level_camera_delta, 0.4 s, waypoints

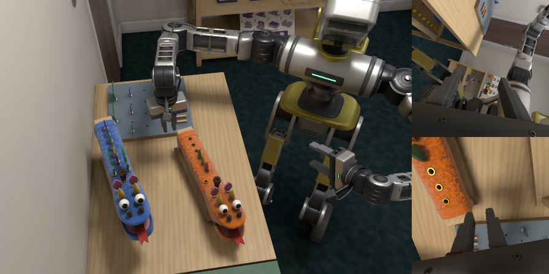R -110 931 844, 0 100 0, -95 0 -31, 18. L 322 904 712, -56 31 77, -17 -95 25, 56. Base. Camera 1107, 0 76 65, 100 -1 0

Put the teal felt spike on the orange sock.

R381565592500514500500 L500500500 B500500500
